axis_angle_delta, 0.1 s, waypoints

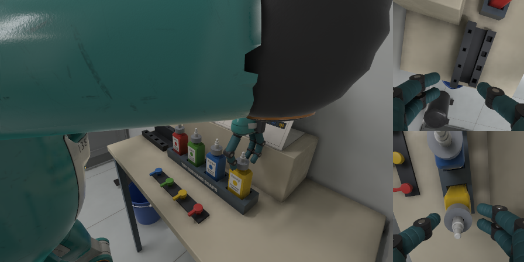R 507 -199 141, 0 0 -100, 99 12 0, 49, tips 0 -33 145, 12 33 146, -12 33 146. L 464 288 220, 0 -1 -100, -91 -42 0, 50, tips 0 34 145, 12 -33 146, -12 -33 147. Base. Camera 205 -490 427, 43 78 -44, 87 -48 0

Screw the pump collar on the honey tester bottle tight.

right position: 0.1 0.1 0.0; rotation: 0.00 0.00 1.00 5.5; gripper: 4.9; index: 0.0 0.1 0.0; middle: 0.0 0.0 0.0
left position: 0.0 0.0 -0.1; rotation: -0.01 0.06 -1.00 0.4; gripper: 5.1; thumb: 0.0 0.1 0.0; index: 0.0 0.0 0.0; middle: 0.0 -0.1 0.0
base: 0.1 0.0 0.0
